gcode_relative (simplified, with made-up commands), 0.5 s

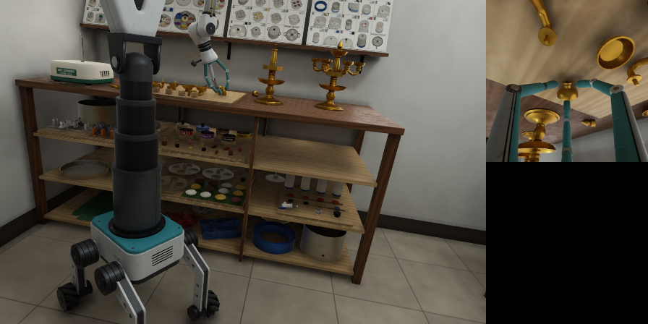R 196 -598 840, -17 -41 -89, 61 -76 23, 45, tips 0 -29 199, 26 15 199, -25 14 200. Base. Camera -877 544 1016, 58 -75 -33, -76 -64 10

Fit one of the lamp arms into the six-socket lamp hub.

G91 G1 X5.6 Y15.5 Z33.6 A0.0 B0.0 C0.0 S45.9
